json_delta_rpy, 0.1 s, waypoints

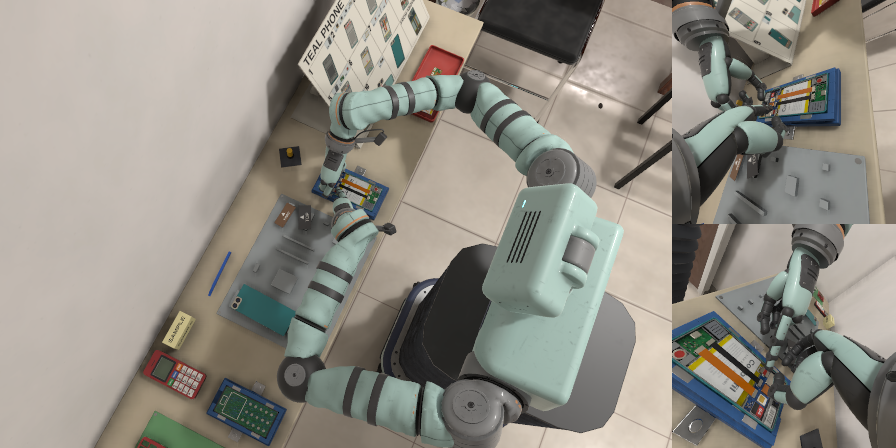R 514 -121 38, 1 4 -100, 5 100 4, 6, tips 15 27 91, 15 53 91, 5 37 63. L 451 -57 25, -7 7 -99, -70 71 10, 0, tips 26 -68 76, 22 -117 86, 5 -34 53. Base. Camera 307 298 1257, 13 -26 -96, -91 -42 0

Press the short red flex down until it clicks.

{"right": {"position": {"x": -0.1, "y": -0.2, "z": -0.2}, "grip": 0.06, "thumb": {"thumb_x": -0.1, "thumb_y": 0.9, "thumb_z": -0.3}, "index": {"index_x": 0.0, "index_y": 0.1, "index_z": 0.0}, "middle": {"middle_x": 0.1, "middle_y": 0.2, "middle_z": -1.6}}, "left": {"position": {"x": 5.1, "y": -0.2, "z": -5.4}, "rotation": {"roll": 0.0, "pitch": -0.1, "yaw": 0.0}, "thumb": {"thumb_x": -0.2, "thumb_y": -0.2, "thumb_z": -0.1}, "index": {"index_x": 0.3, "index_y": -1.7, "index_z": -2.0}, "middle": {"middle_x": 0.0, "middle_y": 0.7, "middle_z": 0.5}}, "base": {"forward": 0.0, "left": -0.5, "turn_left": 0.0}}
